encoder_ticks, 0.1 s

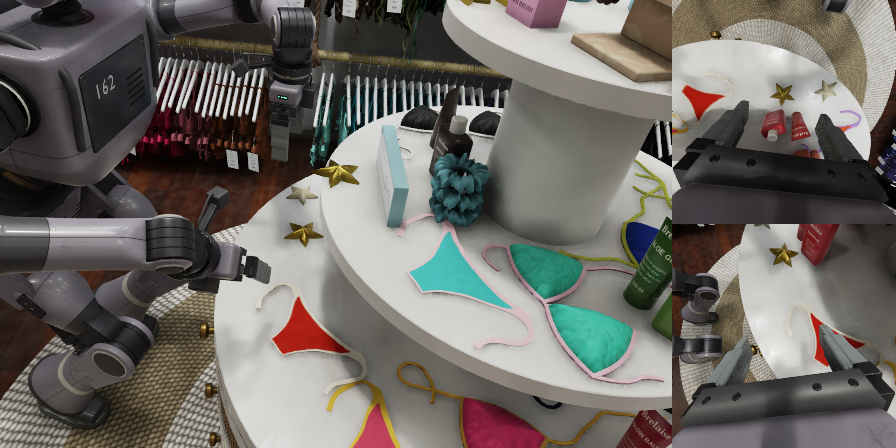R joints 109 67 -116 100 -50 54 -76, 467 -262 118, 17 63 -76, 98 -2 20, 94. L joints 109 2 -91 64 108 -98 63, 478 -4 223, 0 0 -100, 0 100 0, 94. Torso joints 194. Camera 700 -863 743, -10 77 -63, 97 21 10
3286,2815,726,3185,1477,2664,1181,94,3290,2069,1009,2776,3272,937,2767,94,194

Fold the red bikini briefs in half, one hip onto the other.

3282,2827,695,3219,1479,2574,1257,94,3290,2069,1009,2775,3273,936,2766,94,193
